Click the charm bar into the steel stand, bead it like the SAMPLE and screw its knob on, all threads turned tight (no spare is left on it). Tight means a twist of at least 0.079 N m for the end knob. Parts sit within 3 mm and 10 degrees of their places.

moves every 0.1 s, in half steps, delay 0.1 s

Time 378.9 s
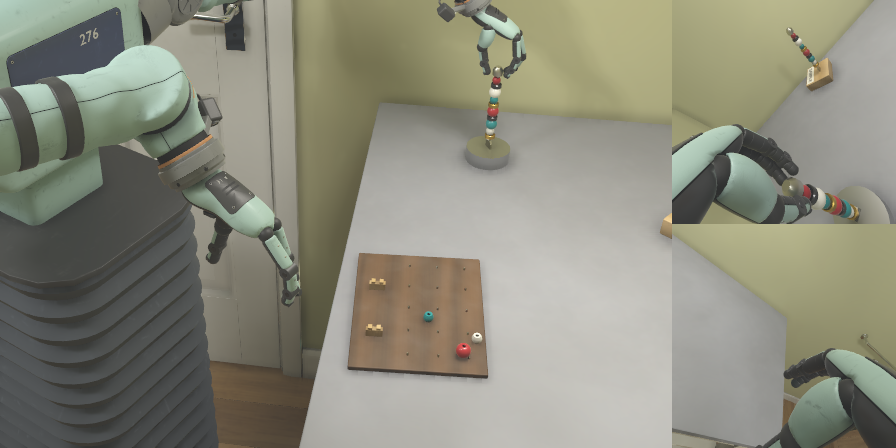C537 R482644423500600500582500443080t513490603i518589604m503590605e398596397 L577675597500600500400500507021t513478605i520444605m505444605e486640627

L498494500500394498500
L498494502500392498500m500499501
L497494504500394500500
L498494502500406500500
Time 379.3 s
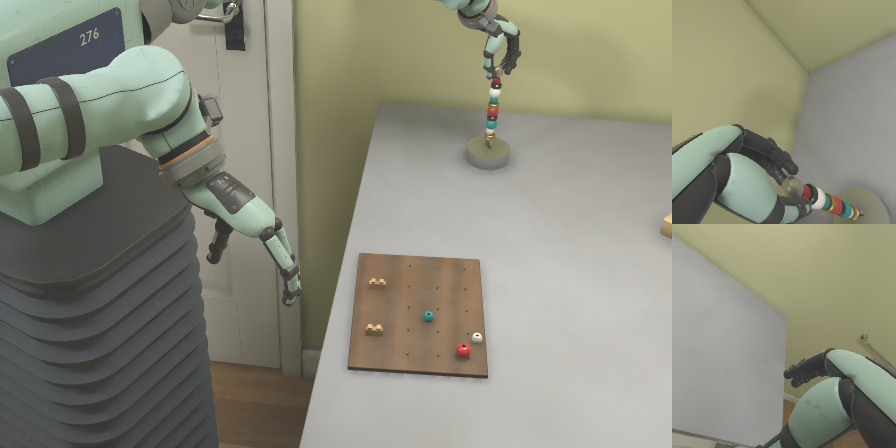C537 R482644424500600500582500443080t513490603i518589604m503590605e398596397 L577675597500600500434500425021t513478605i520444605m505443605e498636617

L496494497502422500500
L496494497502454500500
hold
L496496499500498502500
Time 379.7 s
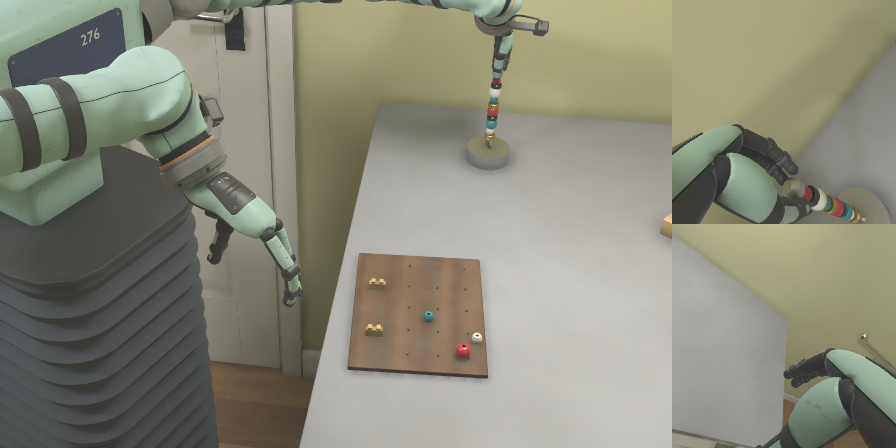C537 R482644423500600500582500443080t513490603i518589604m503590605e398596397 L577675597501600500475501403022t513478605i520444605m505443606e505637610

hold
L496496499
Lt500495500i500503500m500504500
Lt500493500i500506500m500506500
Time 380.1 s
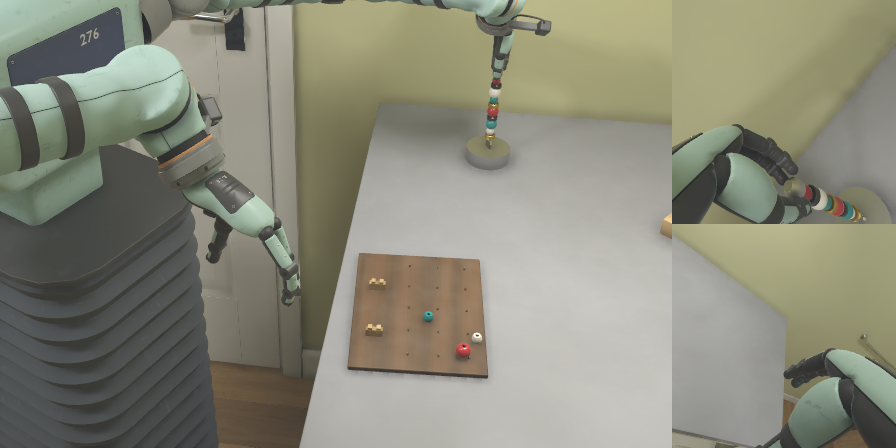C537 R482643424500600500582500443080t513490603i518589604m503590605e398596397 L577675597500600500475500403022t513478605i520444605m505443606e505637609

Lm500506500
Lt500495500i499506500m500506500
Lt500499499i499506500m500501499
Lt500493498i499502499m500503498
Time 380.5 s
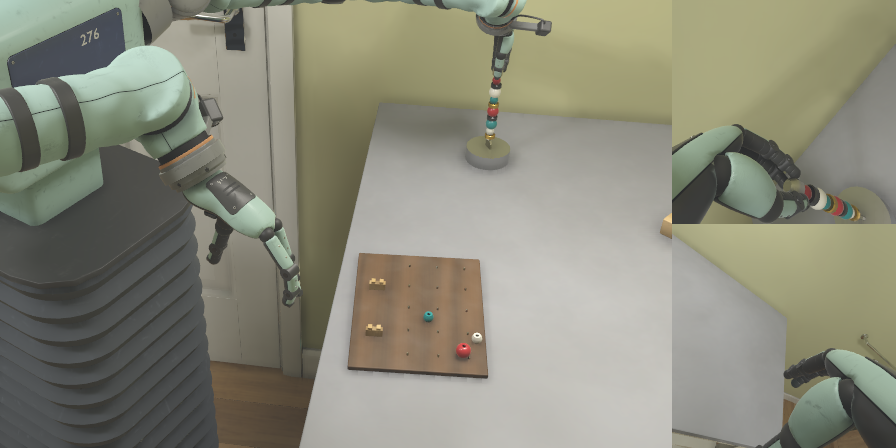C537 R482644424500600500582500443080t513490603i518589604m503590605e398596397 L577675597500600500475500403012t513474606i520449606m505448607e505637609

Lt500489496i499503498m500505497
hold
L496496499500506500500
L496498501500536500500i499504499
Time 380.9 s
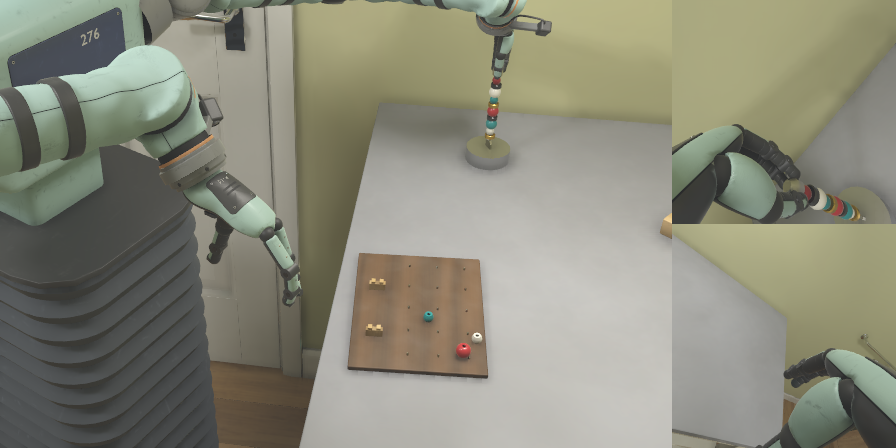C537 R482644423500600500582500443080t513490603i518589604m503590605e398596397 L577675597500600500475500403011t513473605i520449605m506448605e505637609

L496500501500568500500e460508546
L496500501500590500500t501489497
L496500499498602500500t501488497i499505498
L496500499498608500500t500487496i499506498m499506498
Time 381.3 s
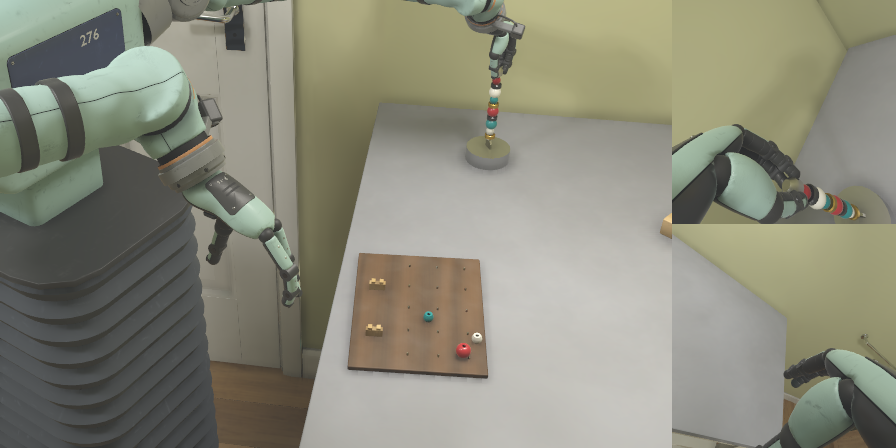C537 R481644423500600500582500443080t513490603i518589604m503590605e398596397 L577675597499600500428500431011t514472605i520449606m506449605e494636621

L498500500500608500500e449516538
L498500498500608500500
L498500500498608500500
L498500500498606500500
